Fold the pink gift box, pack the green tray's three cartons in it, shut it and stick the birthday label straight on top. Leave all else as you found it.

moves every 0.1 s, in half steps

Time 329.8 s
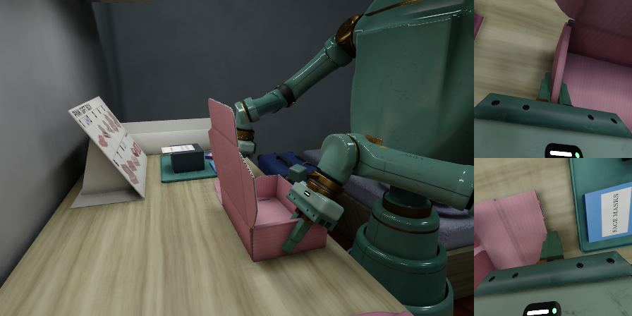C518 R498585465483599497473499596000e547525527 L522586368447584485472500596009e608541331

R503470482
R504470479
R504472476
R505476474
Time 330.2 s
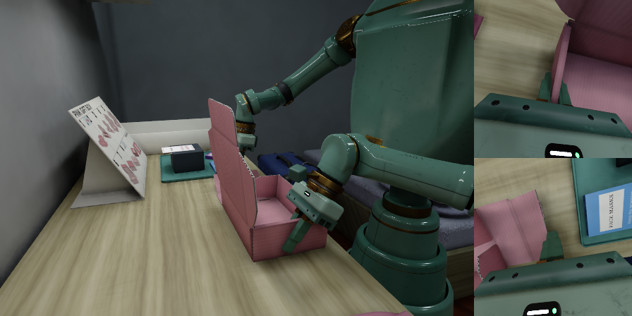C518 R499578463483598497474498596000e546524527 L522586368448584485472500596009e608541331

R507476473
R505484478
R497510507
R487534533
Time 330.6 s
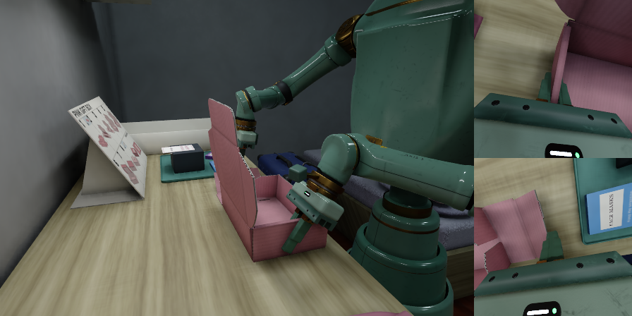C518 R499578463483599496473499596000e545523526 L522586368447584485472500596009e608541331

R487544536
R493542523
R498536508
R501524497498500501500
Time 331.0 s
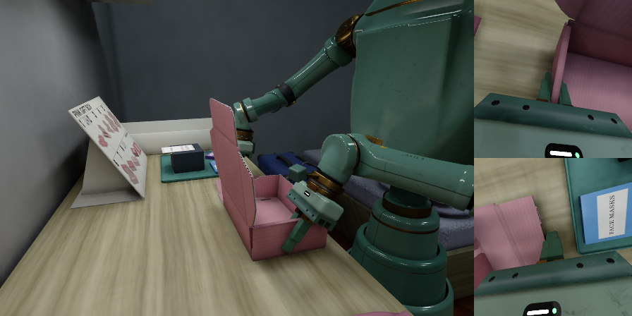C518 R497587467483598495474500596000e548525528 L521586368447584486474500597009e608541331

R504512491495500499500
R503502486488500496500
R503492486481500495500
R502484487475500494500
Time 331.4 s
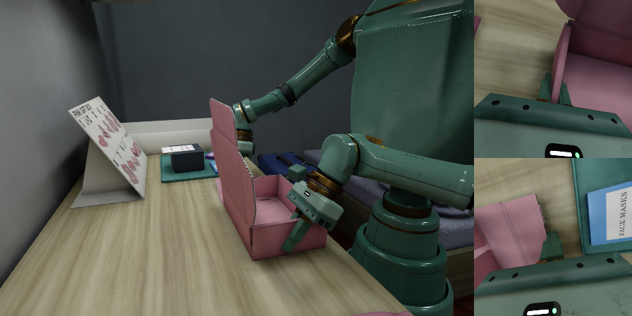C518 R498586465486598484474511596000e550525530 L521586368447584486474500597009e608541331

R504480484471500492500
R504476479471500492500
R507474473480500494500
R510478466491500496500
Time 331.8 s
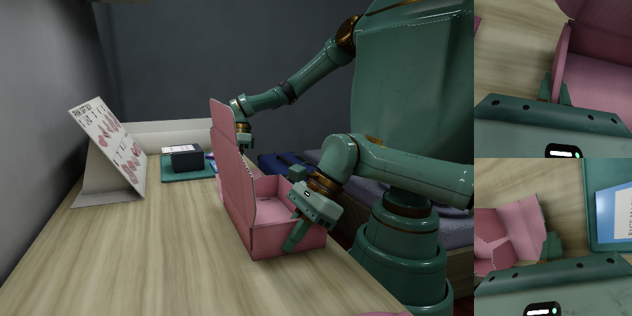C518 R499581462491595469474528592000e551523534 L521586368447584486474500597009e608541331

R511482460500500500500
R512490458509500504500
R509500464512500504500
R509512469510500501500 L499512498
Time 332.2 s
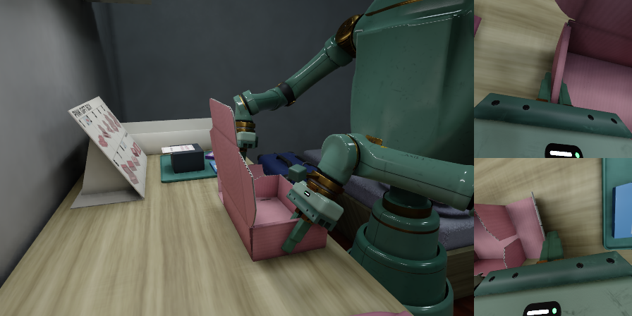C518 R501579455489596474474523594000e548524529 L521586368447584486474500597009e608541331

R508518474510500501500
R507524477511500503500
R506536480511500503500
R507550484514500503500
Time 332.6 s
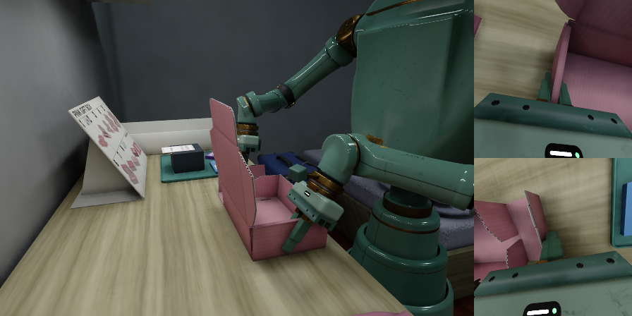C518 R503583451488597480474516595000e546526524 L522586368447584486474500597009e607541331

R503552486513500502500
R501522490507500503500
R501512495504500502500
R501508495
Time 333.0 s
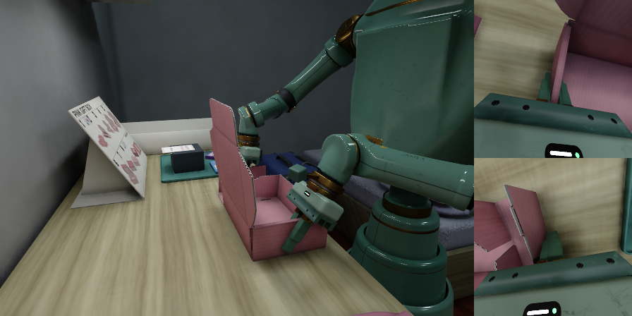C518 R503588449486598485474511596000e547529520 L522586368447584486474500597009e608541331

hold
hold
R500500493
R501498490497500499500
R501494490492500498500
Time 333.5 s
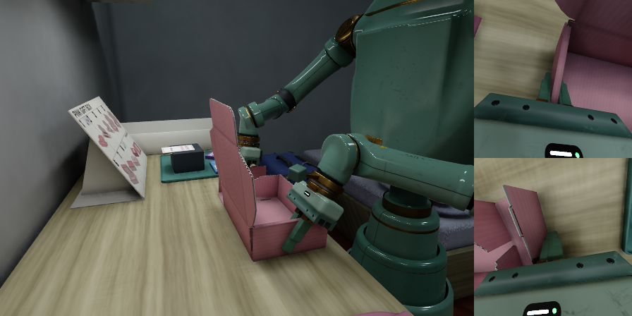C518 R502587449486598485474511596000e547529520 L522586368447584486474500596009e608541331

R501488490486500497500
R503482489486500497500
R505478485486500497500
R506478480484500496500e509504506
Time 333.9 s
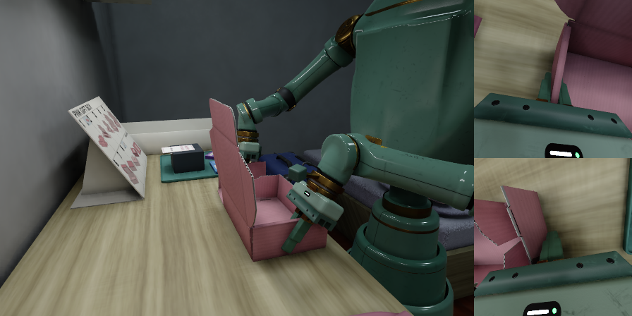C518 R503584448488596476474521594000e547528523 L522586368447584485474500596009e608541331

R507478473480500494500
R510478466480500494500
R511478460480500494500
R514480454480500494500
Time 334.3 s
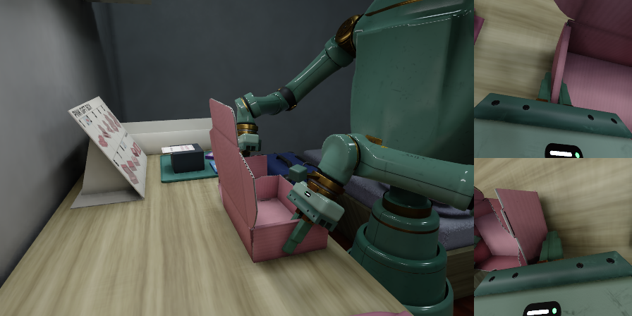C518 R503578445492593464475533591000e548528524 L522586367447584485473501596009e608541330

R517484450480500494500
R517492447480500494500
R515498451480500494500
R508484467484500496500
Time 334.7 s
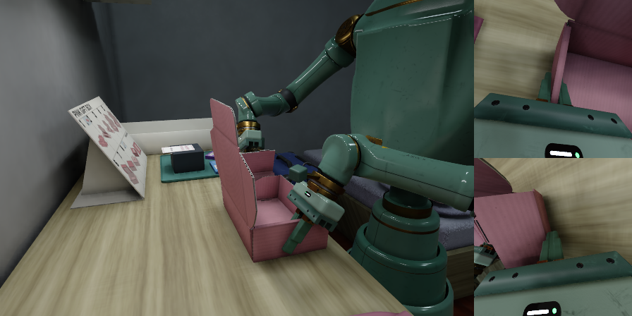C518 R506575435496587451476547585000e549530522 L522586368447584485474500597009e608541330

R504480479489500497516
R502478487492500498500
R500478493495500499538
R501484490
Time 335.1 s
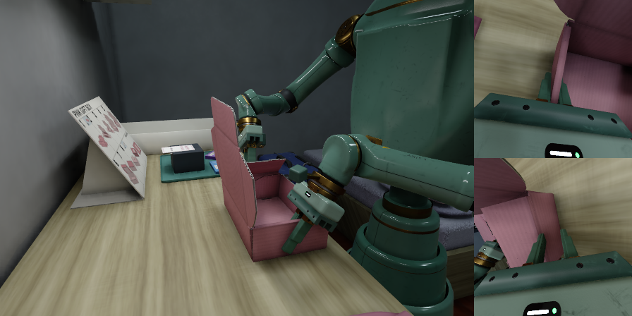C518 R507571432497584446477552582037e549530522 L521586368446583487475499597009e608540330

R505490478503500501518
R508498474511500503500
R513504467515500502500
R516508460515498502500
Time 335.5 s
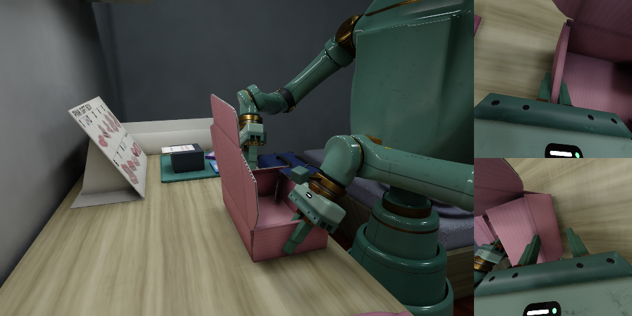C518 R507570431494588454477544587051e546529519 L522586367446583488474498597009e609540329

R518508456514498503500
R518506461507498500500
hold
hold
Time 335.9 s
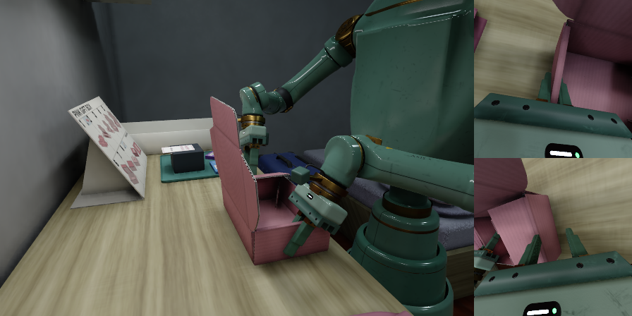C518 R507570429491592463476534591049e543528514 L522586366447584486474499597009e609540328

hold
hold
hold
hold
R515504470490498495486
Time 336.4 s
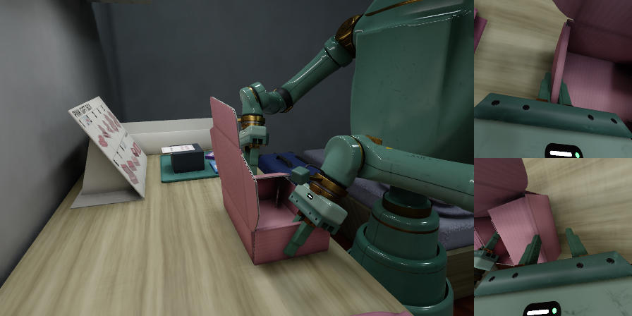C518 R507570429491592463476534591049e543528514 L522586365447584486474499597009e609540328

R513504476
R505504490491498496500
R502500496489498497500
R500500500491500496500
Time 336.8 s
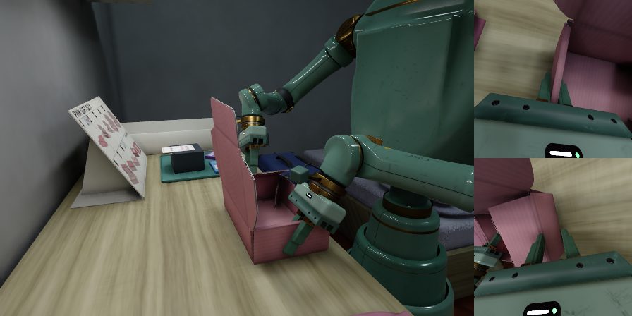C518 R508570429494590458475540588034e544529516 L522586366447584486474500597009e608540329

R499500503492500498500
R499500505492498498500
R497498507492498498506
R498496504489500497500
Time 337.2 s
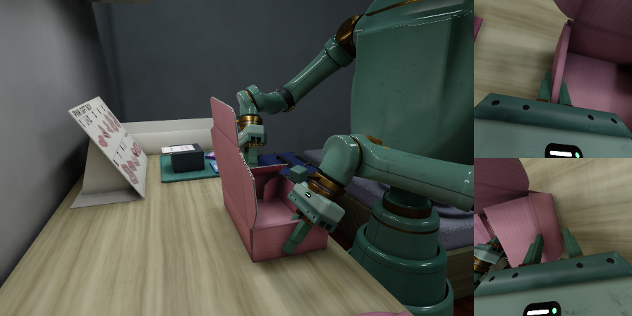C518 R507570431495588453475544586039e545529519 L521586367447583487474499597009e608540330

R500494500485500495505
R501492490486500497500
R505490481490500499500
R506492482
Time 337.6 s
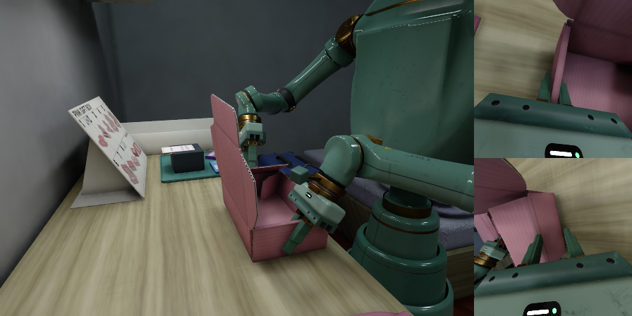C518 R507569430497585447476551583042e547529521 L521586367446583489475497597009e609540329

R505496485
hold
hold
hold
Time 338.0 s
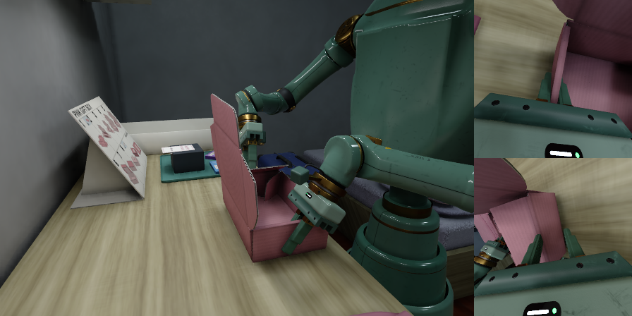C518 R507569430497585447476551583042e547529520 L521586367446583489474497597009e609540329

hold
hold
hold
hold
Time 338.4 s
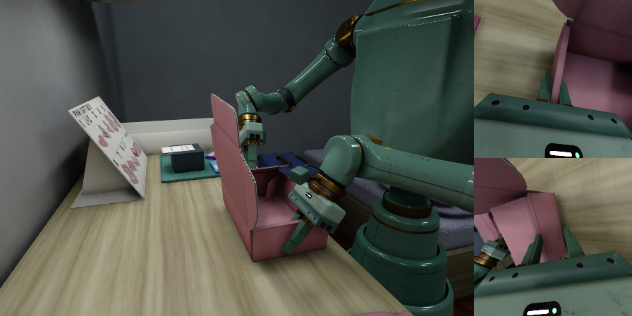C518 R507569430497585447476551583042e547529520 L521586367446583489474497597009e609540329

hold
hold
hold
hold
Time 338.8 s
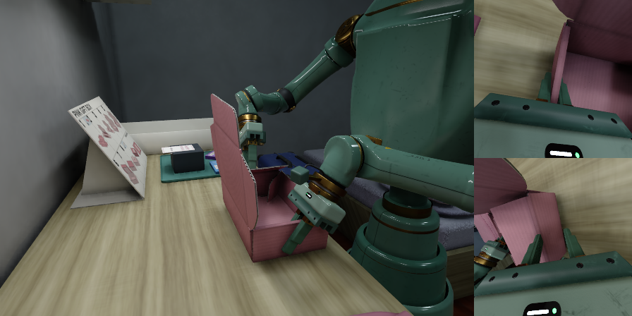C518 R507569430497585447476551583042e547529520 L521586367446583489474497597009e609540329

hold
hold
hold
hold
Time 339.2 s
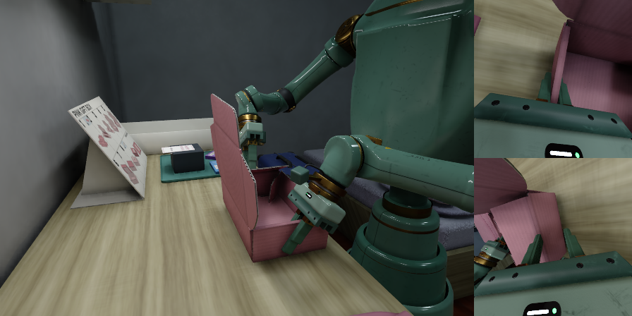C518 R507569430497585447476551583043e547529520 L521586367446583489474497597009e609540329

hold
hold
hold
hold
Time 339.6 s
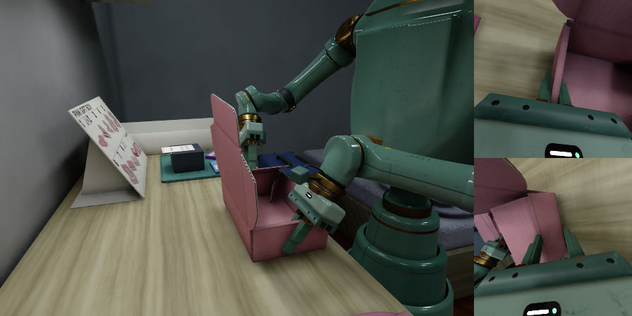C518 R507569430497585447476551583043e547529520 L521586367446583489475497597009e609540329

hold
hold
hold
hold
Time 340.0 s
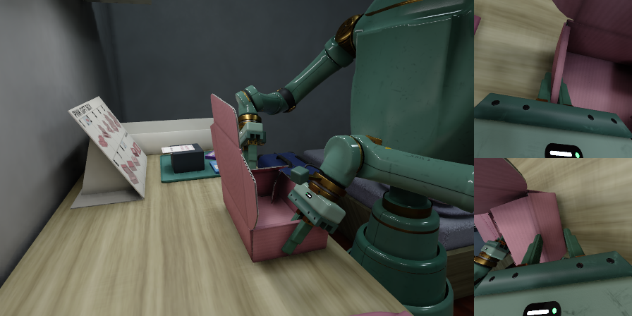C518 R507569430497585447476551583043e547529520 L521586367446583489475497597009e609540329

hold
hold
hold
hold
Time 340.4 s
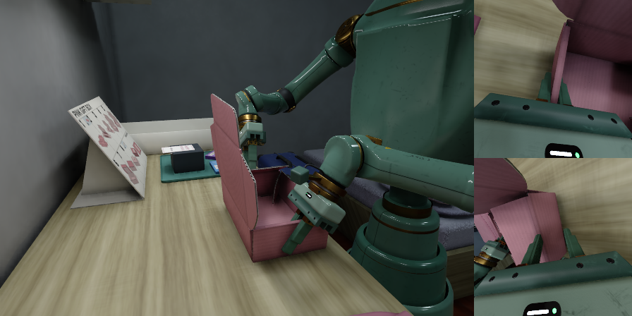C518 R507569430497585447476551583043e547529520 L521586367446583489475497597009e609540329

hold
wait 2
R502500492491500496493
R499502491485498495500
R496504493482498494500
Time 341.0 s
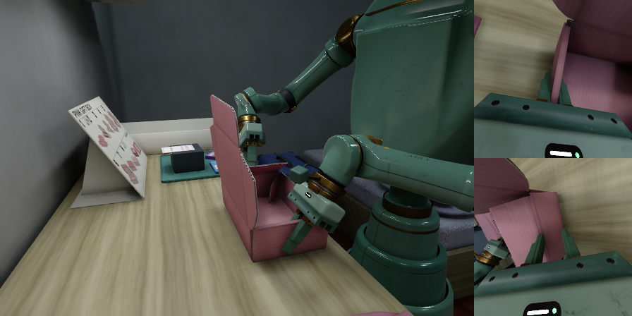C518 R507569429499582443477555580034e548530521 L521586367446583488474498597009e608540329

R494502494482500494500
R495500499484500496500
R497498502486500497500
R496498505488502496500
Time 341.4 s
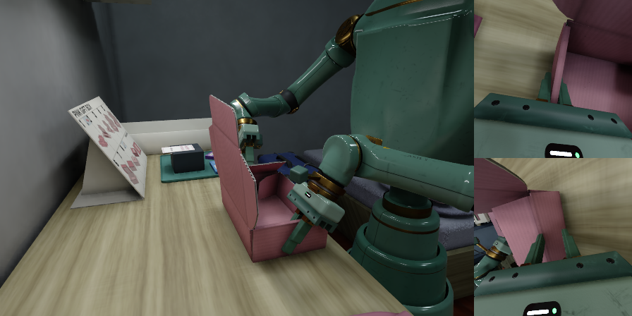C518 R506570430502576435478564574035e550531522 L521586367446583487473498596009e608540330

R496498505489502497500
R498502504493502500500
hold
hold
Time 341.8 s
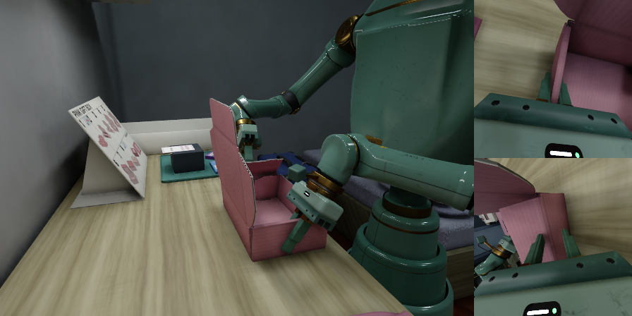C518 R506569430502572430479568570036e552532524 L521586368447583485474500597009e607541331

hold
hold
R501500502
R503500501
hold
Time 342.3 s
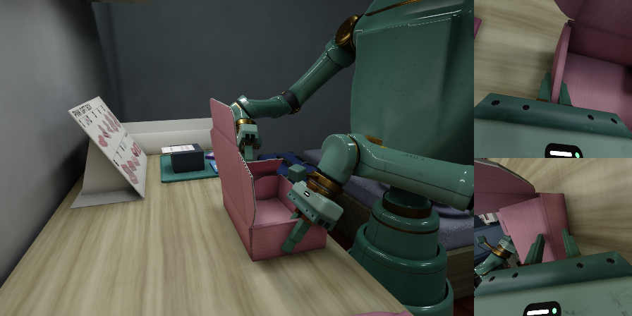C518 R506569431502572430479568570036e552532524 L521586368447583486474500597009e607541330

hold
hold
R510500497510502501512
R519498493521504504519
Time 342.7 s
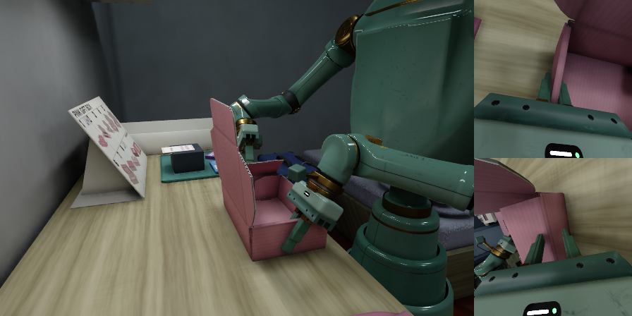C518 R507570431501574433479566572041e552531524 L521586368447583486475500597009e607541330

R517500485527502507500
R512504477533500508500
R508508474534500510500
R506508475533500508500
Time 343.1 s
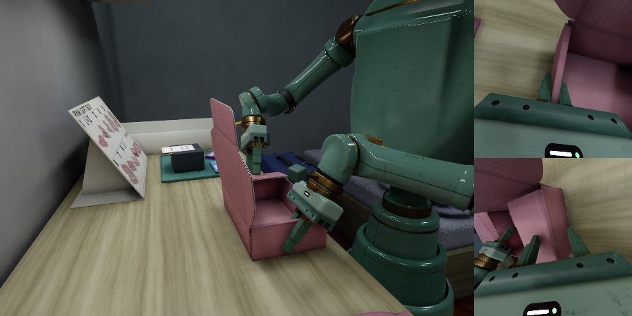C518 R510570427495587451477546586054e546530517 L521586368447583486475500597009e607541330

R502504485522500505500
hold
hold
hold
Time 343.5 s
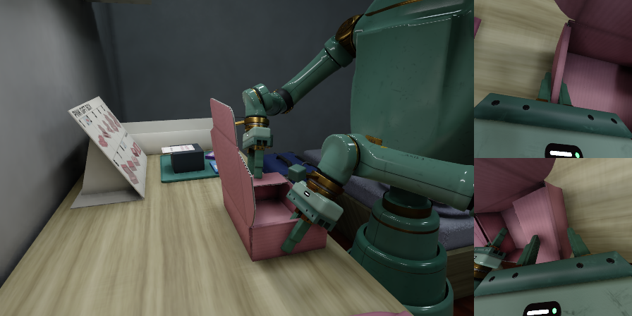C518 R510571425493591460476538590055e543529513 L521586368447583486475500597009e607541330

R500506488498502508493
R499514479500506516481e517524485
R496522486510506520500
R493532492518504522500
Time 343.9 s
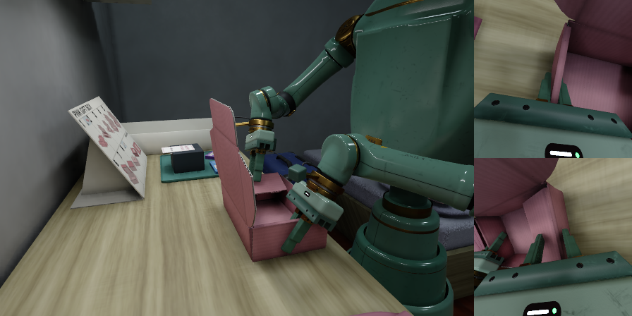C518 R509572423482591463476532591036e544532510 L521586368447584486474500597009e607541330

R491536496523504523500
R487540501526504524495
R484538500519504528500
R487528498513502532500
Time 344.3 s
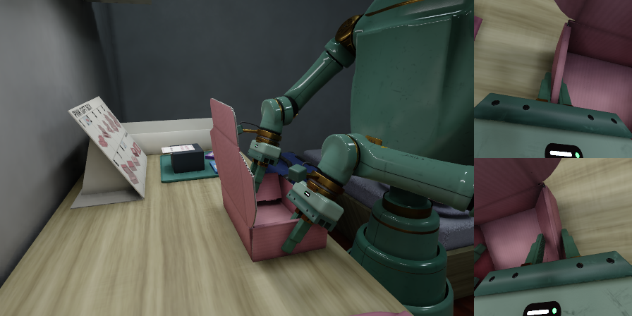C518 R507579423463591480475511596033e545535504 L521586368447584486474500597009e608541331

R490524499508502533500
R488520500507502531491
R490510503505500520500
R494506506501500506490
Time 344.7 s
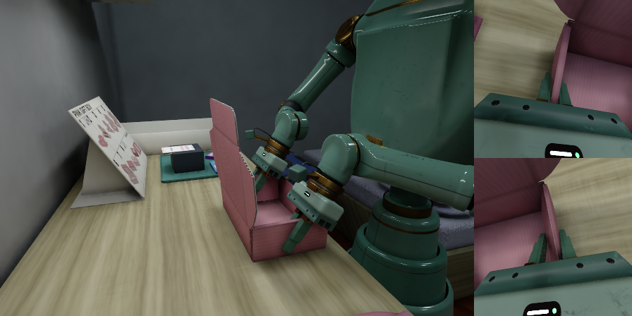C518 R505582423445582485474500597025e549538502 L521586368447584485473500596009e607541331

R495506510500500500490
R495506510500500500490
R495508510500500500491
R495508508500502500493
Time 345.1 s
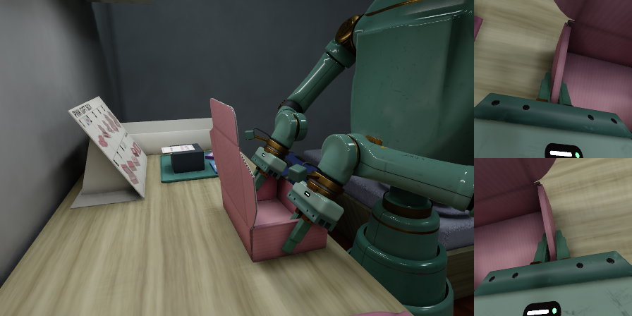C518 R505582425445582484474501596012e549538504 L521586368447584485473500596009e607541331

R495512508
R496516505
R496520505
R496524505
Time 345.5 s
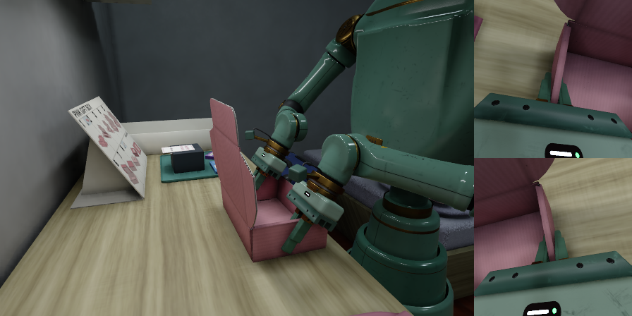C518 R505582425444582485474500597009e549538504 L521586368447584485473500596009e607541331

R496526505
R496530505502502499504
R496532505
R495526503500500500497
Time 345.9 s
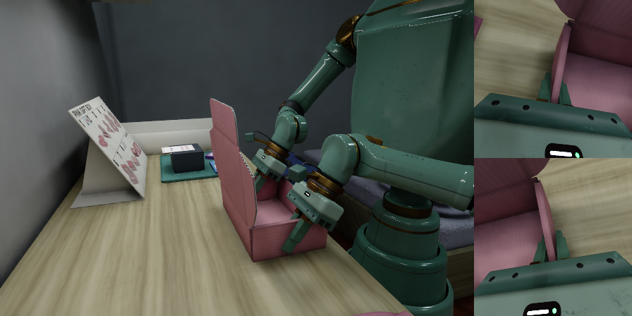C518 R505584425445582486474500597013e549538504 L521586368447584485474500596009e607541331

R493526504
hold
R494526506499502503497
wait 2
R493518504
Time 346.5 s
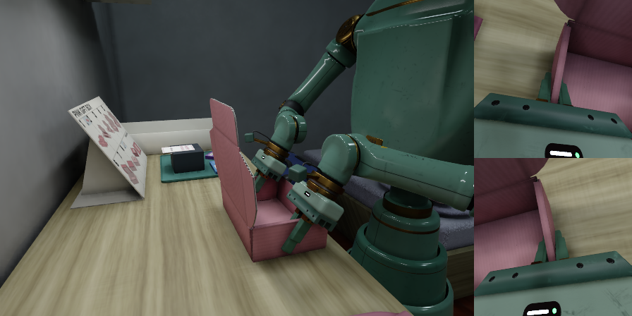C518 R505584425446583485474501597010e549538504 L521586368447584485474500596009e607541331

R493510504
R493502504e496494505
R493496504499500503496
R492494502
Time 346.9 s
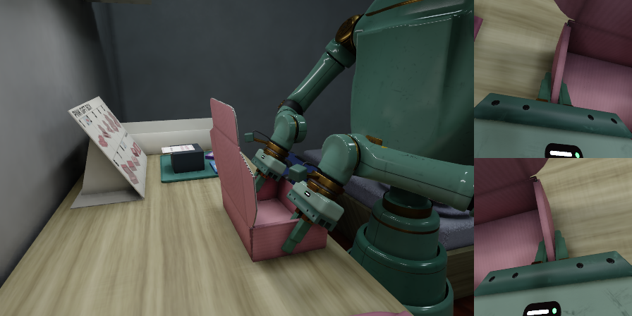C518 R505584425446583485474500597009e549538504 L521586368447583485474500596009e608541331

R492496502
hold
R495496503499502503500
R495496503499502503503
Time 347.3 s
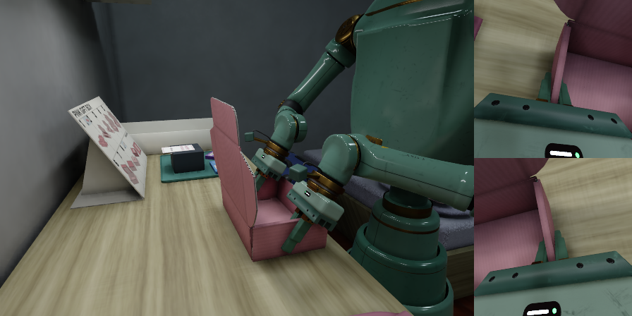C518 R505584425446583486474499597009e549538504 L521586368446583486474500596009e608541331

R494498501
hold
R497502502498500501497
R497506502
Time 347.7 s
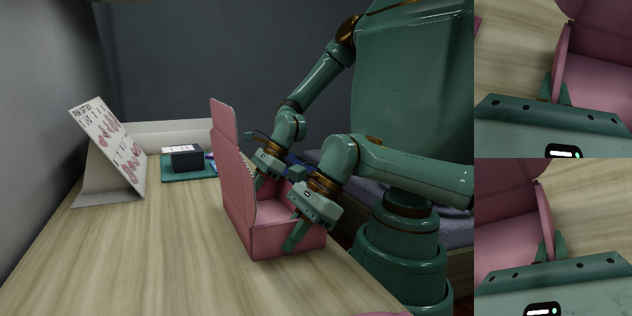C518 R504583425445582485474500597009e549538504 L521586368447584486474500596009e607541331

R497512502
R497516502
R498522504
R498524504
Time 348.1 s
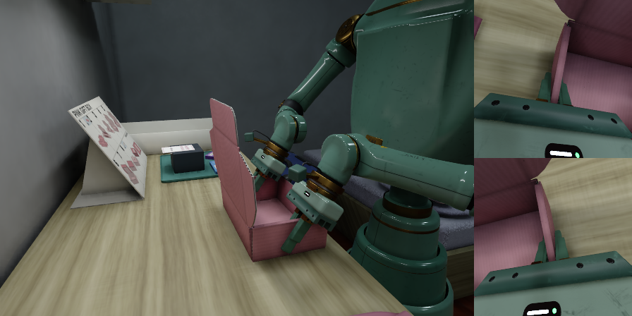C518 R504584425445582485474500597010e549538504 L521586368447584486474500596009e607541331

R498526504
R497526502
hold
hold
L497502499500500500500
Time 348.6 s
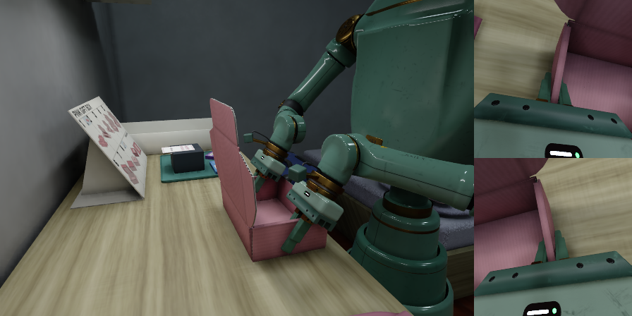C518 R505584425446583485474500597010e549538504 L521586368447584486474500596009e607541331

hold
hold
hold
L497502499500500500500
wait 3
R495520503499500505495 L497502499500500500523
R494508501499500505495
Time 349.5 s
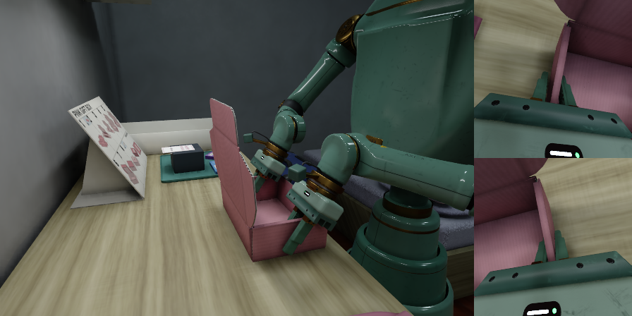C518 R505585425446583485474500597009e549538504 L521586368447584486474500596032e607541331

R495498499499500505495 L497498499
R493496497 L504482500
L514462501500500496500
R500498500 L520448502503500489500
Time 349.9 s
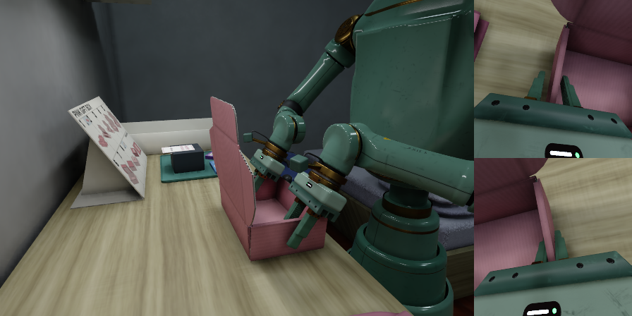C518 R504584425445582485474500597009e549538504 L523580368450585486474500596032e608541330

L518440503505500485500
L516440504504500484500
R499500503 L517436501502500485512
R495500526 L519424489503500486500e473486493
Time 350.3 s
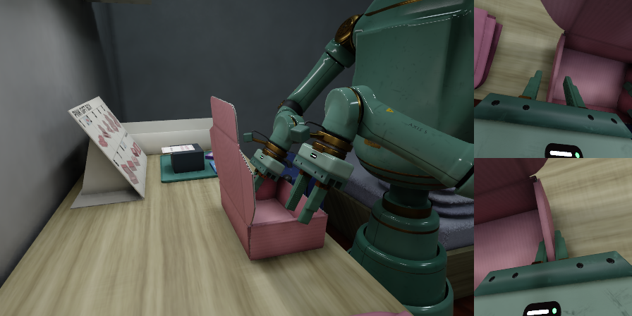C518 R504584426445582485474500597009e549538504 L527566368459591489474500597044e604540331

R489500551 L519412477504500488500e468472478
R486500565 L517406471502500487500e460452461
R486500565 L519404470502500487500e450414430
R486500562 L519404470502500487500e453380411
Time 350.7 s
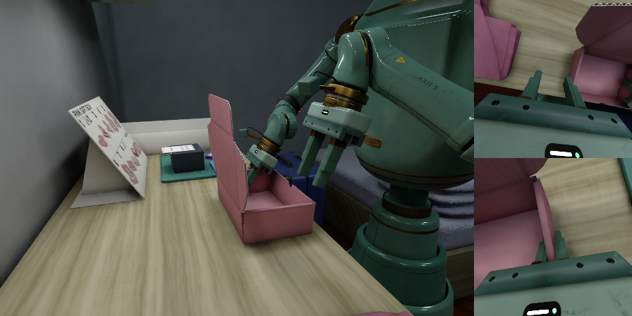C518 R501584440445582485474500596009e549534516 L531545362467594491474500597044e596529321

R486500562 L521404466503498486500e466374420
R487500564 L522404468503498486500e478388441
R488500566 L521410473504500488500
R487500564 L513442483
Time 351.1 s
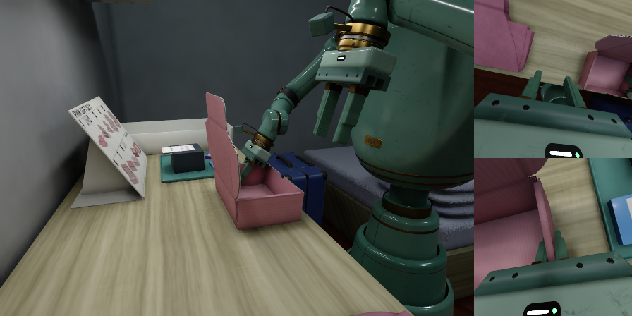C518 R498584454445582485474500596009e551528528 L535526355474596493474500597044e590504308

R486500562
R485500563500502500500 L502498499501500497500
R486500558500502500523
R492500537
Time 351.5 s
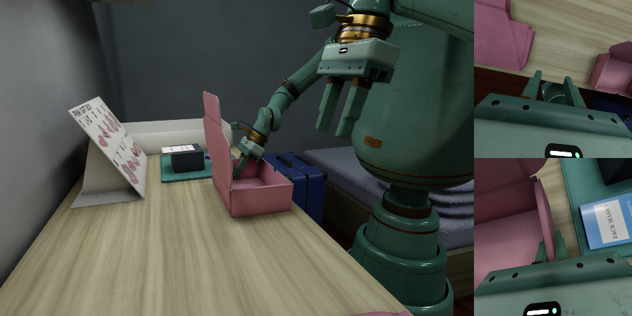C518 R495584466445582485474500597024e554521538 L535525355475597494474500597044e590501307

hold
hold
hold
hold
R502496499500500500500
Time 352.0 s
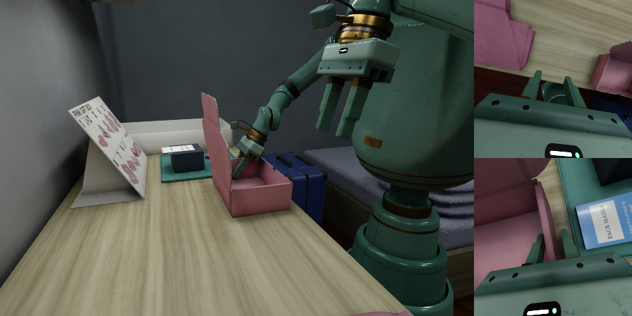C518 R495584467445582486475500597032e554520539 L535525355475597494474500597044e590501307

R513468502502500492500
R523436507504500484500e482462516
R527422509505500481500
R527422507506500480500
